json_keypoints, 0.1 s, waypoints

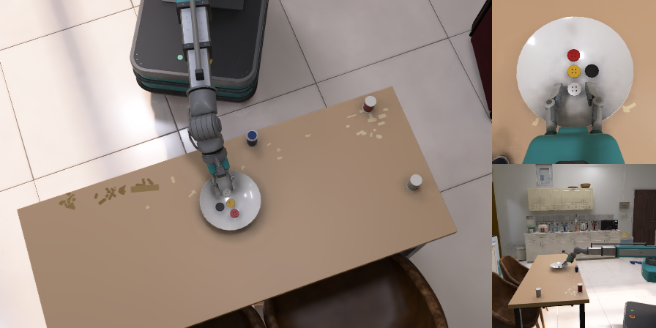R 836 227 779, 64 35 -69, 47 -88 -1, 34. Camera 1360 360 2656, -31 -4 -95, -13 99 -1
{"arm": {"points": [759.6, 185.4, 861.8, 823.0, 250.9, 779.3, 848.6, 203.4, 778.9]}}

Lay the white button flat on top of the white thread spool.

{"arm": {"points": [766.4, 189.2, 858.1, 825.0, 251.6, 769.8, 850.7, 204.1, 769.7]}}
